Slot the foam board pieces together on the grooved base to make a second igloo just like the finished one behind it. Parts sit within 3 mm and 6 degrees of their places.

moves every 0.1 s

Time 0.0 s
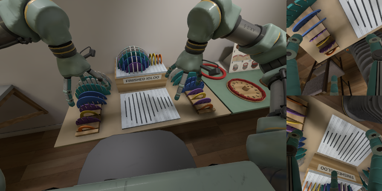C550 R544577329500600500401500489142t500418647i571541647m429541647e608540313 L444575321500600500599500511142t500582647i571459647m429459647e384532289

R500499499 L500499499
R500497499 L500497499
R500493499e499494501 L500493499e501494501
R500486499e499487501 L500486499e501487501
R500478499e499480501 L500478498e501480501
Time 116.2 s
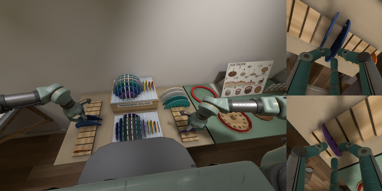C549 R579655312500600500581500559036t500474646i519511647m474516646e635563284 L404645324500600500592500460018t500517646i515491646m486492646e367555272

R501519498t500495500i498499500
R500515500t500497500
R499509501
Ri498499500
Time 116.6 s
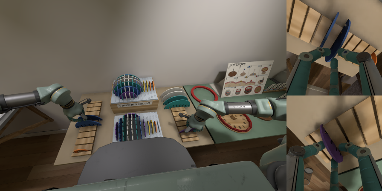C549 R579660312500600500581500559037t500470646i517510647m474516646e634566285 L404645324500600500592500460018t500517646i515491646m486492646e367555272

hold
Ri498499500
Ri498499500
hold
Ri498499500
Ri496498498
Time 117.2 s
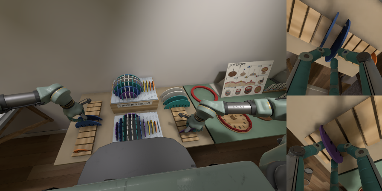C549 R578660312500600500581500559035t500470646i514508647m474516646e634566286 L404645324500600500592500460018t500517646i515491646m486492646e367555272

Ri496498498
Ri496498498
Ri496498498
Ri496497498
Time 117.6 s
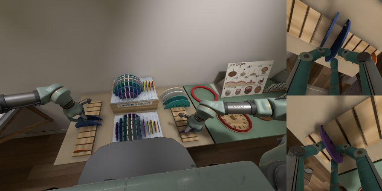C549 R578660312500600500581500559031t500470646i509506644m474516646e634566286 L404645324500600500592500460018t500517646i515491646m486492646e367555272

Ri496497498
Ri496498498
Ri496498498
Ri497498498
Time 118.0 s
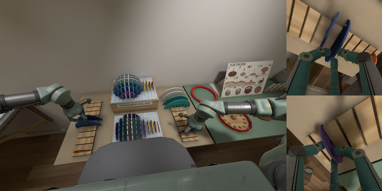C549 R579660312500600500581500559028t500470646i505503642m474516646e634566286 L404645324500600500592500460018t500517646i515491646m486492646e367555272

Ri497498498
Ri497498498
hold
Rt500500501
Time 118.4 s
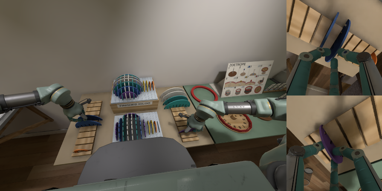C549 R579660312500600500581500559027t500470646i503502641m474515646e634566286 L404645324500600500592500460018t500517646i515491646m486492646e367555272

Ri497498499m500499501
R500494499m501499501
R500485499
R499470500i496498498m501500500
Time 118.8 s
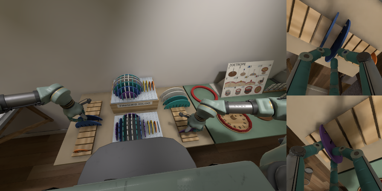C549 R579658312500600500581500559027t500469647i503501641m473515647e634565285 L404645324500600500592500460018t500517646i515491646m486492646e367555272

R495453502t500501499m501501499
R484442504e498476506
R469437504498500500500e489473522
R453443503
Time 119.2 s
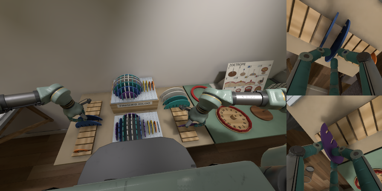C549 R572639314500600499581501559026t500470647i502501641m473515647e634558286 L404645324500600500592500460018t500517646i515491646m486492646e367555272

R439453501496500499500
R429466497496500499500
R423477493496500499500
R421486488496500500500
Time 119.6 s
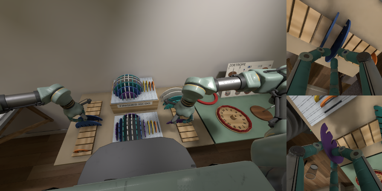C550 R549629313501600495581502559026t500470647i502501641m473515647e619553305 L404646324500600500592500460018t500517646i515491646m486492646e367555272

R420492484496500500500
R420496480496500500500
R421498477496500500500
R422499474496500500500
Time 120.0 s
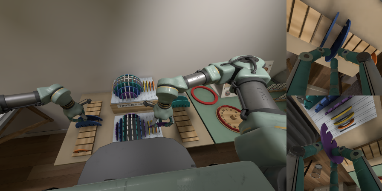C550 R522627307502600490581504559026t500470647i502501641m473515647e593556323 L404646323500600500592500460018t500517646i515491646m486492646e367555272

R423499472496500501500
R424499471496500501500
R425499469
R432505472497500500500
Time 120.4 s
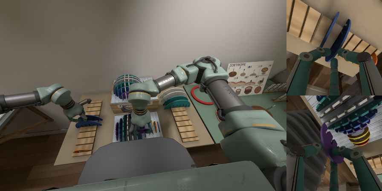C550 R497628297502599486581506559026t500470647i502501641m473515647e564560330 L404646323500600500592500460018t500517646i515491646m486492646e368555272

R443515476
R461525483
R480530490
R494525496
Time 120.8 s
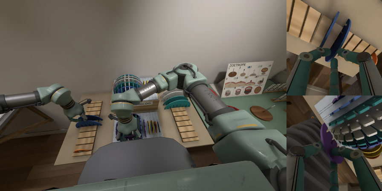C550 R484636292503599485581507559026t500470647i502501641m473515647e547567330 L405646323500600500592500460018t500517646i515491646m486492646e368555272

R500516498
hold
R501501499500500501500
hold
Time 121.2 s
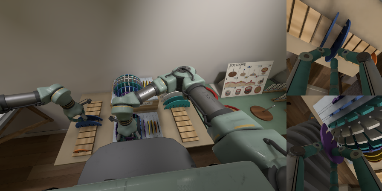C550 R484639292502599485581508559026t500470647i502501641m473515647e546570329 L404646323500600500592500460018t500517646i515491646m486492646e368555272

hold
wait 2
R502499499
R503499499
hold
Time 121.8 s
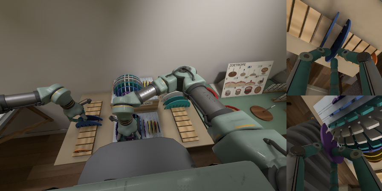C550 R484639292501599485581508559026t500470647i502501641m473515647e546570330 L404646323500600500592500460018t500517646i515491646m486492646e368555272

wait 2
Lt500502499i498501500m498499499
hold
Lt500502499
Lt500503500i498501500m498499500
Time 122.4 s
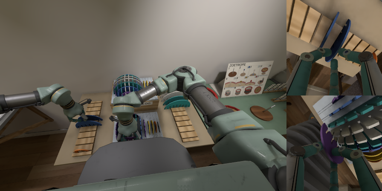C550 R484639292501599485581508559026t500470647i502501641m473515647e547570330 L404646323500600500592500460020t500519645i514492646m484491645e368555272

Lt500504500m498499500
Lt500504500i498501500m498499500
Lt500504500i498501500m497499500
Lt500505501m497499500
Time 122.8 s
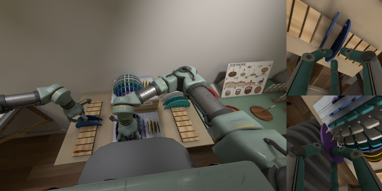C550 R484639292501599485581508559026t500470647i502501641m473515647e547570330 L404646323500600500592500460023t500524646i512493646m481489645e368555272

Lt500505501i498501500m497498501
Lt500505501i498501500m497498501
Lm497498501
Li498501500
Lm497498500
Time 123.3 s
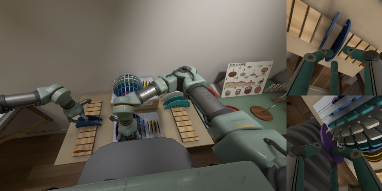C550 R484639292501599485581508559026t500470647i502501641m473515647e547570330 L404646323500600500592500460028t500530647i509495646m478487646e368555272

hold
R500501499499499500500 L501501498m497498500
R499507500497497500500 L502506495
R499513501496497500500 L502512495
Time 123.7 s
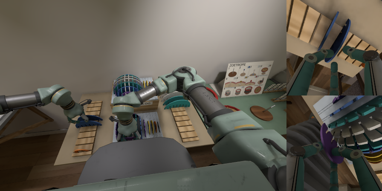C550 R484640293502598483580509560026t500470647i502501641m473515647e547570330 L404647323500600500592500460030t500530647i509495646m475485646e368555272

R500519500 L502516496
R501522500 L501516498501501500500
R501523499 L501513500
R501523499 L501508500
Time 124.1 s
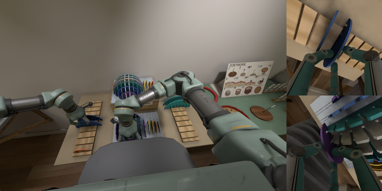C550 R484647293502598481579510560026t500470647i502501641m473515647e547575329 L404653322500600500591500460030t500530647i509495646m474485646e368558272

R501523499
R501520498503500500500
R501514498508500501500
R501510497513500502500
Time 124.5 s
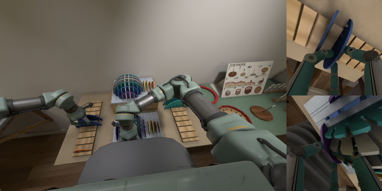C550 R484654293502599485579508561026t500470647i502501641m473515647e546579327 L404653323500600500591500459030t500530647i509495646m474485646e368559273

R502510497516500502500
R501511497514500502500
R501510497
R501507498
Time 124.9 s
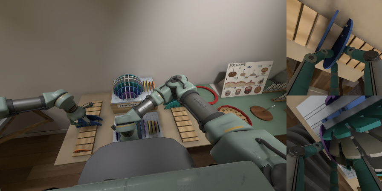C549 R484658293500600499579500561026t500470647i502501641m473515647e542580327 L405653323500600500591500459030t500530647i509495646m474485646e368559273

hold
hold
Rm503501500
R501499499
Rm504501500
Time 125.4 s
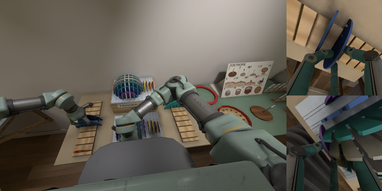C550 R484659292500600500579500561026t500470647i502501641m473515647e542580327 L405653323500600500591500459030t500530647i509495646m474485646e368559273

Rt500501500
Ri498499499
hold
L500499499
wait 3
Rt500499500i504502502m500500499 L501498499
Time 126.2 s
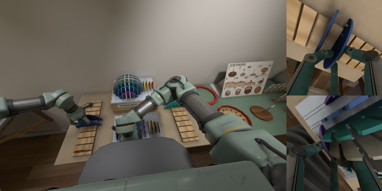C549 R484659292500600500579500561026t500470647i502502642m474515647e542580327 L404653323500600500591500459030t500530647i509495646m474485646e368559273

hold
Rt500500499i504502502m500501499
Rt500501500i504502502
Rm500501500
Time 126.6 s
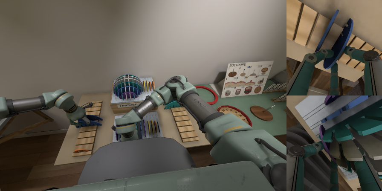C550 R484659292500600500579500561030t500470646i506504644m473515646e542580327 L404653323500600500591500459030t500530647i509495646m474485646e368559273

Ri501501501m501501500
Ri501501501m502500501
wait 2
Rm502499500
Rm501499499
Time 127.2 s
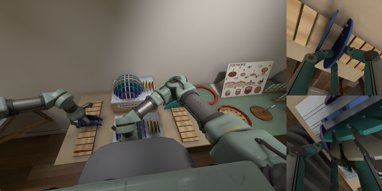C550 R484659292500600500579500561030t500470647i508505645m474515647e542580327 L404653323500600500591500459030t500530647i509495646m474485646e368559273

Rm500499499
Rm499500499
hold
Rm499501500 Li496502498
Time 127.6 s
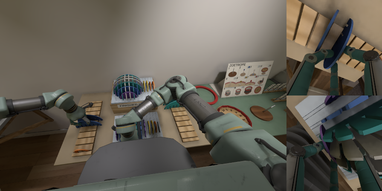C550 R484659292500600500579500561030t500470647i508505645m474515646e542580327 L404653323500600500591500459030t500530647i509495646m474485646e368559273

Rm500501500
Li496502498
Li496502498
Li496502498
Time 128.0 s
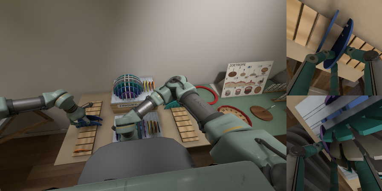C550 R484659292500600500579500561031t500470647i508505645m473515646e542580327 L404653323500600500591500459027t500530647i505497644m474485646e368559273

Li496502498
Li496502497
Li497502498m500499501
hold
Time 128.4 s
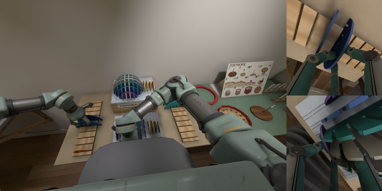C550 R484659292500600500579500561031t500470647i508505645m473515646e542580327 L404653323500600500591500459027t500530647i503498643m473485647e368559273

Lm500498501
hold
Lt500500499m501498499
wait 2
R501490498 L501492499
R501478498 L501483499
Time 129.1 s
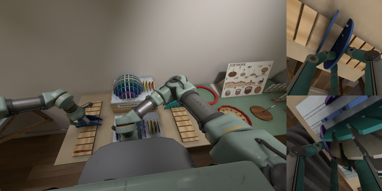C550 R484657292500600500579500561031t500470647i508505645m474515646e542580327 L404652323500600500591500459027t500530646i503498643m473484647e368559273

R501460498 L502471499
R503448499 L504461498
R510446505i499499500 L509451497499500501500
R520453513 L515444495498500501500
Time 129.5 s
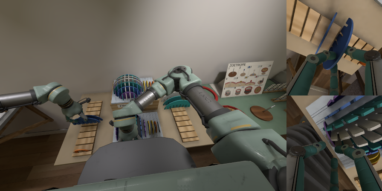C549 R485642293500600500579500562030t500470647i508505645m474515646e543569329 L406640322500600500591500459027t500530646i503498643m473484647e367553270

R536468527 L525442493497500500500
R550482538i500500501 L535445490496500500500
R559492546 L545452487496500500500
R563497548e578489493 L552460485496500500500
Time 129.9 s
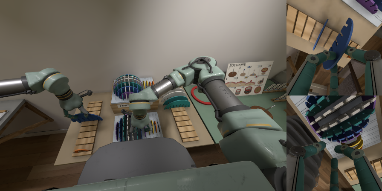C550 R501635306500600500579500561030t500470647i508505646m474515646e561560331 L417622319500600497591499459027t500530646i503498643m473484647e369545272

R563498548500501500500i501500501 L557469483496499500500e521480528
R563499548 L560476482496499500500
R563498548 L562482481496500500500
R563499549 L563487481496500499500
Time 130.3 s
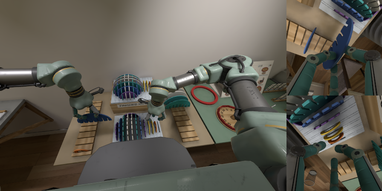C550 R521635322500600499579501561031t500470647i509505647m474515646e586556326 L436614313500600492592497460027t500530646i503498643m473484647e376538282

R564499549 L564491481496500499500
R564499549 L564494481497500499500
R563499549501501499500 L564496480497500499500
R563499549 L564499480497500499500
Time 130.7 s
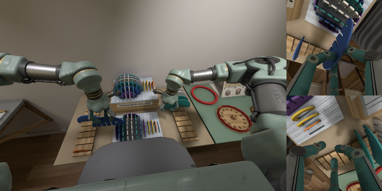C550 R542635339500600499580501560031t500470647i509505647m474515646e603553317 L458612307500599489592495460027t500530646i503498643m473484647e389538296

R563498549 L563503480496500499500
R562498548 L561509481
R561501547 L553519484497500499500
R556505543 L543527486
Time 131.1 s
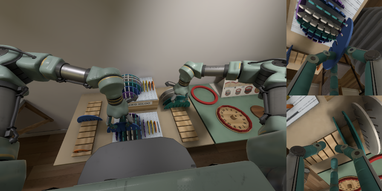C550 R563636355500600500580500560031t500470647i509505647m474515646e611552311 L477616301500599485592494460027t500530646i503498643m473484647e406541308

R543513533 L528529490
R527518521 L514526494
R512515509 L504516497
R504507503 L500508498
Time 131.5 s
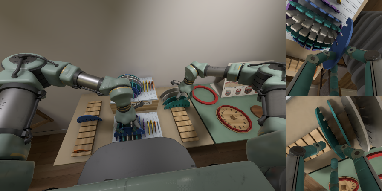C550 R572641362500600500580500560031t500470647i509505647m474515646e612555310 L482625299501599484592493461027t500530646i503498643m473484647e414549312

L499502498
hold
R500499498500501500500
hold
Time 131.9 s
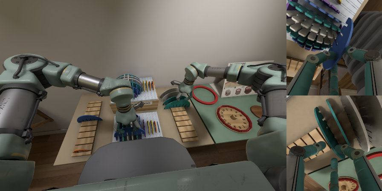C550 R573641363500600500580500560031t500470647i509505647m474515646e612556310 L483625299501599484592493460027t500530646i503498643m473484647e414549313

hold
R498498499
R497498499 L497499499
R496498498
hold
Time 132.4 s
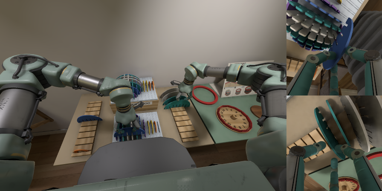C550 R572641363500600500580500560031t500470647i509505647m474515646e612556310 L482625299501599484592493460027t500530646i503498643m473484647e414549313

hold
R499498499
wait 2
R500503498 L498504497503499500500
R501508497 L497509496506499500500
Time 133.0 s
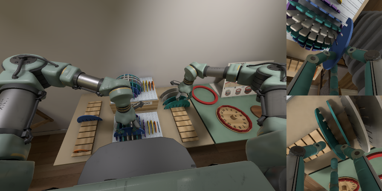C550 R572642363500600500580500560031t500470647i509505647m474515646e612556311 L482625300501599485592493461027t500530646i503498643m473484647e414549313

R502515497 L497518495
R501517497 L498525497504500500500
R500515499 L499530498
R499510500501500500500 L500532499
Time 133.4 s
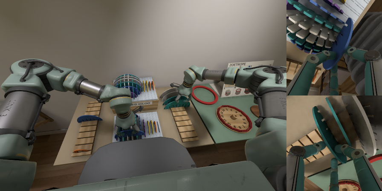C550 R573647362500600500580500560031t500470647i509505647m474515646e612559311 L482633299501599490592495461027t500530646i503498643m473484647e414554313

R499505500 L499532499
L499532498
L499532498
L499531498
